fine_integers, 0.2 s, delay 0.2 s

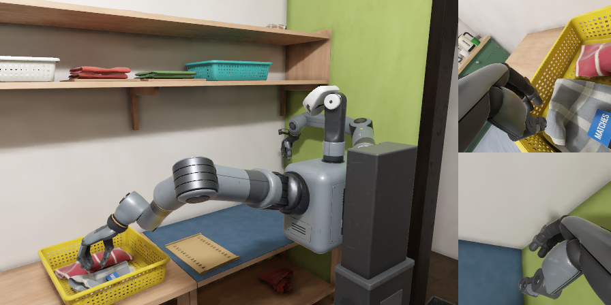R 701 -419 275, 0 0 -100, 91 -42 0, 45, tips 17 16 124, 26 78 124, 6 78 125, -15 78 121. L 407 647 130, 3 11 -99, -42 -90 -11, 18, tips 17 -30 123, 25 -64 125, 6 -64 124, -14 -64 121. Base. Camera -602 804 663, 82 -53 -20, -55 -84 -2
70114,-41873,27502,26456,16863,-31,4529,1681,1590,12390,2635,7759,12437,560,7778,12463,-1534,7771,12101,40688,64671,13034,-29553,6551,-12,1791,1696,-2959,12317,2505,-6401,12481,560,-6398,12443,-1414,-6441,12098,0,0,0

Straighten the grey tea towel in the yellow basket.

70129,-41864,27501,26458,16864,-32,4526,1690,1599,12392,2688,7849,12457,560,7799,12456,-1505,7790,12053,40753,63823,11756,-29654,4121,237,1789,1701,-2924,12324,2497,-6423,12486,560,-6435,12444,-1440,-6431,12101,0,0,2
